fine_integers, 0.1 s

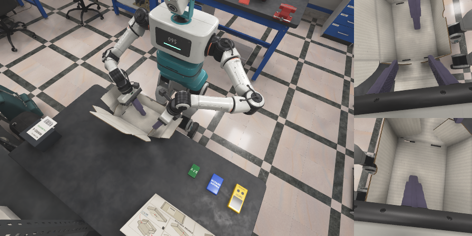R 424 -19 19, 1 48 -88, 100 -1 1, 0. L 448 114 88, 5 -41 -91, -100 0 -5, 78. Base. Camera 809 375 847, -48 -22 -85, -50 86 6
42357,-1918,1890,-19476,-19386,-5099,0,44774,11390,8755,19954,-20176,4854,7841,0,0,0

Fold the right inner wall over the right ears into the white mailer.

42401,-1989,699,-19565,-19371,-4903,45,44523,11226,7657,19890,-20291,4812,5686,0,2,2
